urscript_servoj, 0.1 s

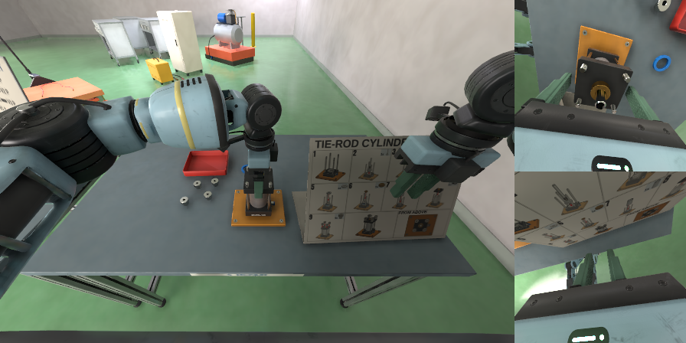R joints 113 64 -68 120 99 -107 -119, 417 -309 220, 0 1 -100, -7 -100 -1, 26. L joints 122 10 -93 82 96 -89 -18, 519 -2 146, 0 0 -100, 100 0 0, 100. Torso joints 414. Base. Head 0 45. Camera 191 0 503, 71 0 -71, 0 -100 0
servoj([1.9790, 1.1180, -1.1848, 2.0904, 1.7329, -1.8711, -2.0819]) # right
rq_move(196) # right
servoj([2.1221, 0.1726, -1.6231, 1.4249, 1.6712, -1.5539, -0.3186]) # left
rq_move(24) # left
set_torso([0.414])
set_base([0.000, 0.000, 0.0000])
set_head([0.0045, 0.7860])

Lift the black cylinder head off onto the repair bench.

rq_move(79) # left
set_base([0.000, 0.000, -0.0001])
